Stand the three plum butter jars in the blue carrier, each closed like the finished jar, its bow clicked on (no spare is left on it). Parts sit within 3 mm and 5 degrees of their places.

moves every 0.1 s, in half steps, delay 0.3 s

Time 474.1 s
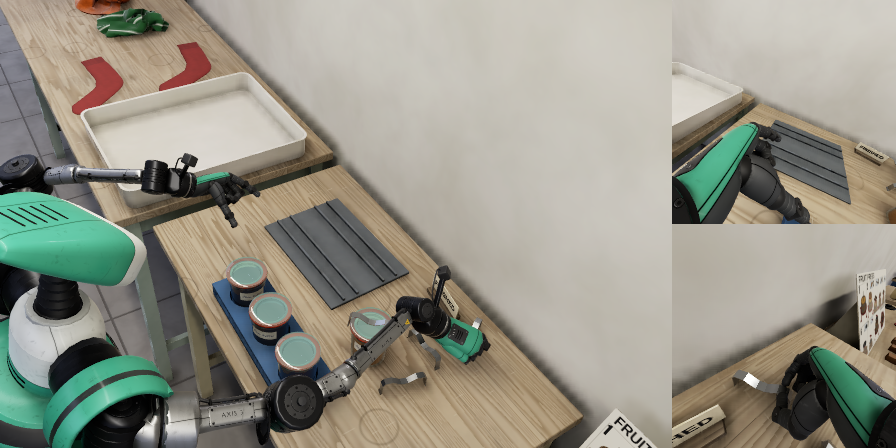C543 R588787465525587543587500450003t518533607i519557609m506544574r490540566l478539560e492748398 L457747527572564472463501407071t515512623i515395623m506456574r491460566l479461560e331737531

Rt501512494i502488494m500500497r500500497l501500497
Rm500500497r500500497
Rm500500497r500500497l500500498
Rm500500497r500500497l500500498
hold
R500490500m500500497r500501497l500501498
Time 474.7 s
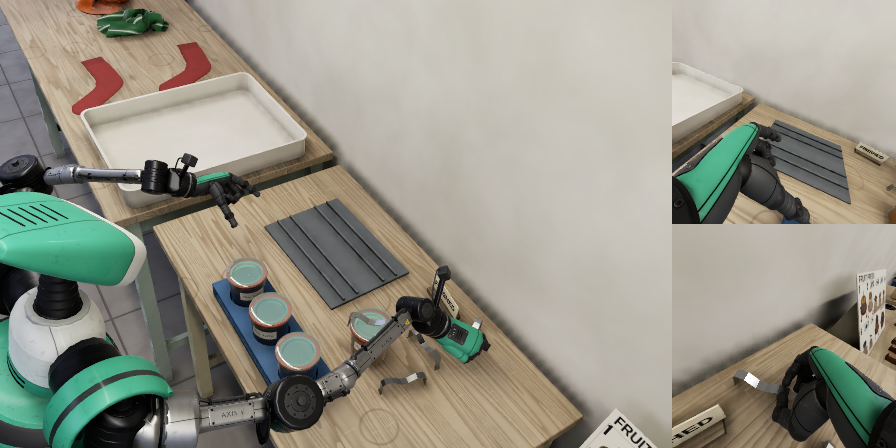C543 R588787465525587543587500450002t518533607i518557608m507544570r490540562l480539556e492748398 L457747527572564472463501407071t515512623i515395623m506456574r491460566l479461560e331737531

R500474500500498500500
R493448501500492500500
R480422502500484500500i502489493m500501498r499501499l500501499
R467402506500476500500e516478455
R463394506500472500500
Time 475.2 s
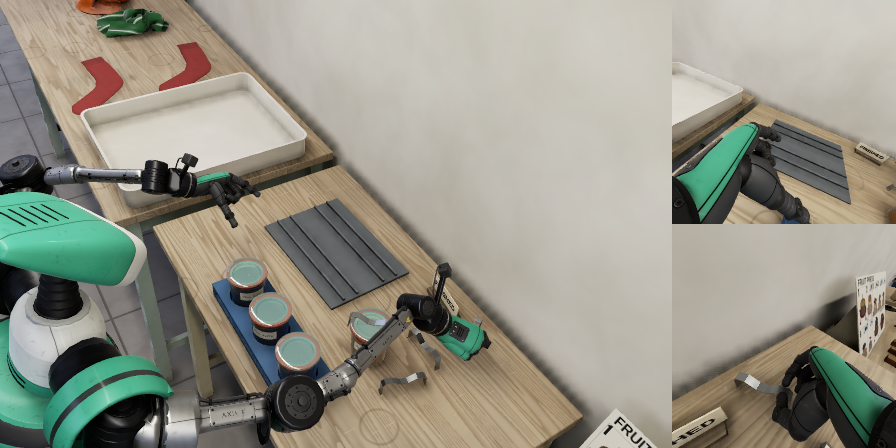C543 R588784466524587544587500451002t518533607i518557609m507544565r491541557l479540552e492748398 L458747527572564472463500407071t515512623i515395623m506456574r491460566l479461560e331737531

R453396509500468500500r500501499l500501499
R443402511501464503500
R429416514501462503500
R414434519500462500500
R401458520500462500500e503502460
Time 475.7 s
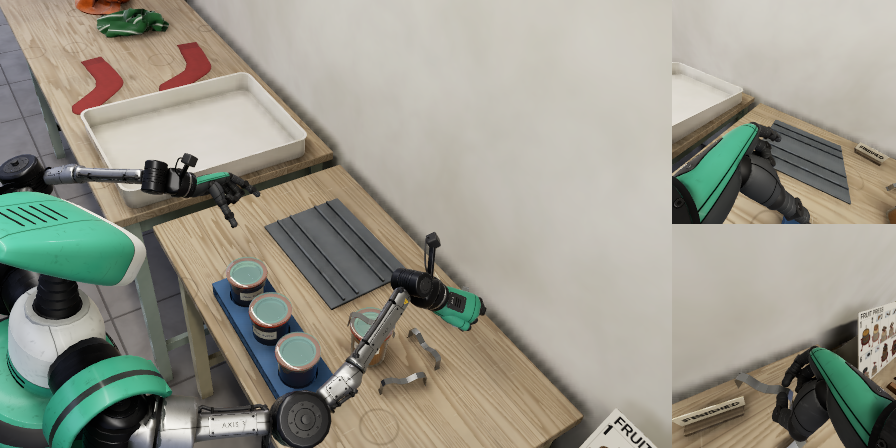C543 R578758468514586548596499473003t518533607i518557609m507545563r490542556l478541551e495743388 L457747527572564472463501407071t515512623i515395623m506456574r491460566l479461560e331736531

R391480522501464503500
R387494523501466503500
R386500524499466502500
R388502525499466502500
R389502523501466503500
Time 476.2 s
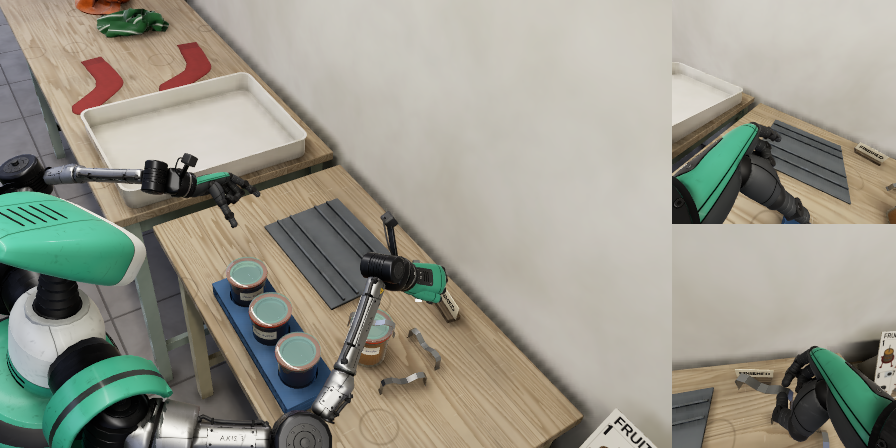C543 R553746473498586550600499506003t518533607i518557609m507545563r490542556l478542551e496743378 L457747527572564472463501407071t515512623i515395623m506456574r491460566l479461560e331736531

R389500523501466503500e498508488
R386500524499466502500
R386500524499466502500
R386500524499466502500
R388500525501466503500
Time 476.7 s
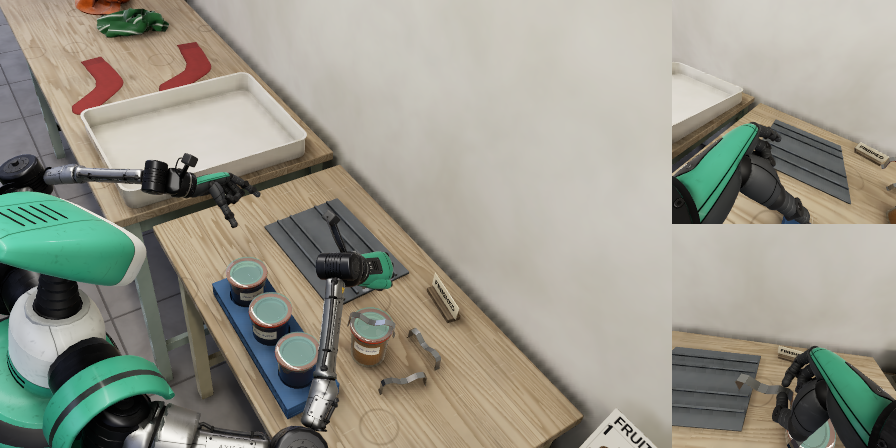C543 R523746479483587547594499535003t518533607i518557609m507545563r490542556l478542551e496747373 L458747527572564472463500407071t515512623i515395623m506456574r491460566l479461560e331736531

R388500525501468503500
R388504525500468500500
R388508525500466500500e497508529
R398512523500468500500e496508526
R414514519499474502500e495508524
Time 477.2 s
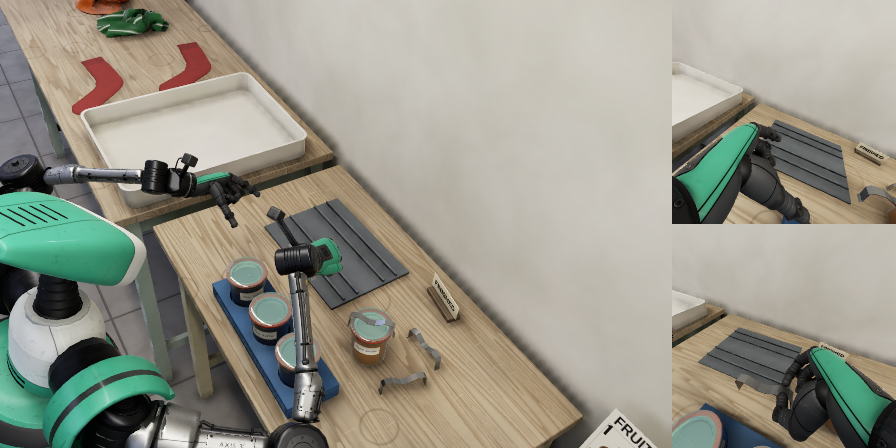C543 R496746484471586541581499558003t518533607i518557609m507545563r490542556l478542551e495749376 L458747527572564472463501407071t515512623i515395623m506456574r491460566l479461560e331736531

R438512513501482503500e494510519
R463508506502490501500
R483504504500494500500
R493500501
hold
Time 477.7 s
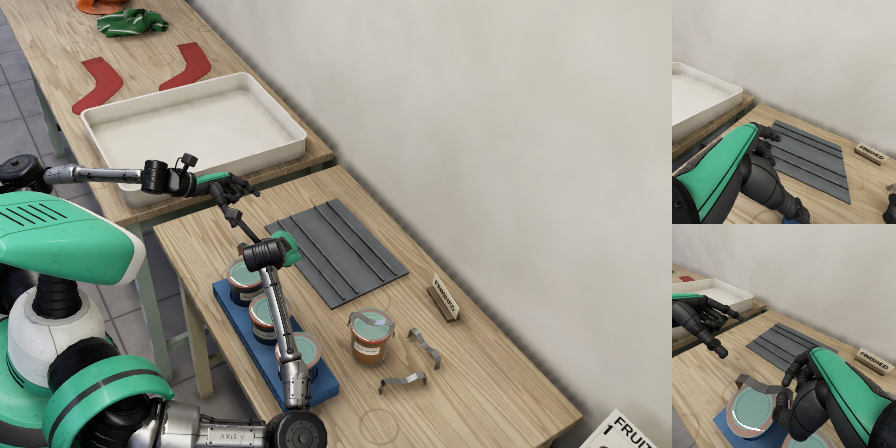C543 R471750490462587532564500577003t518533607i518557609m507545563r490542556l478542551e494751383 L457747527572564472463501407071t515512623i515395623m506456574r491460566l479461560e331736531

hold
hold
hold
hold
hold
hold
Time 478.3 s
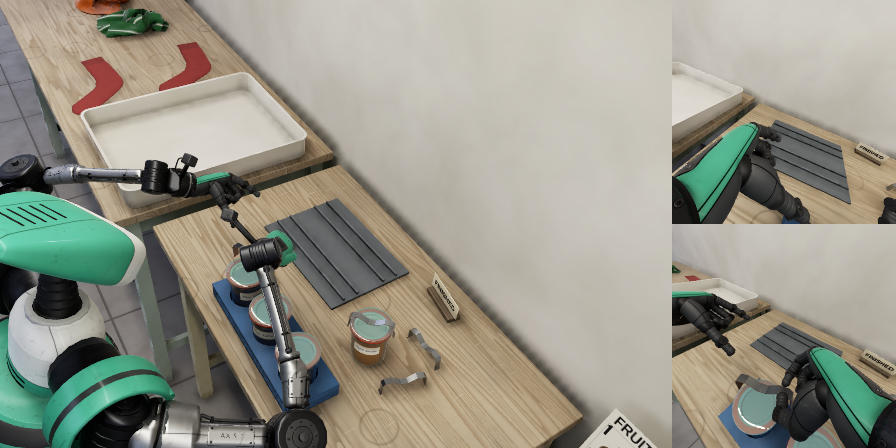C543 R469750490461587531562500578003t518533607i518557609m507545563r490542556l478542551e494752384 L458747527572564472463501407071t515512623i515395623m506456574r491460566l479461560e331736531

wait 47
Ri502488492r500501500
hold
hold
Rt502510495i496494497
Rt502506498i497498500
Rt500496503i496503504m500499508r500498507l501498507
Rt500501502i497501502m500499511r500497510l501497509
